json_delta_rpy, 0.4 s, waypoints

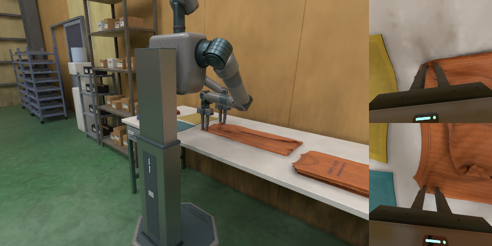R 445 138 817, 0 0 -100, -1 -100 0, 30. L 669 133 817, 0 0 -100, -1 -100 0, 28. Base. Camera -790 -876 1356, 68 68 -30, 71 -71 -1

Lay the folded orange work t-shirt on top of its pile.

{"right": {"position": {"x": 0.0, "y": -8.5, "z": -4.0}, "rotation": {"roll": -0.1, "pitch": 0.0, "yaw": 0.0}, "grip": 0.14}, "left": {"position": {"x": 0.0, "y": -5.7, "z": -4.0}, "rotation": {"roll": 0.4, "pitch": 0.3, "yaw": 0.0}, "grip": 0.14}, "base": {"forward": 0.1, "left": -0.3, "turn_left": 0.0}}
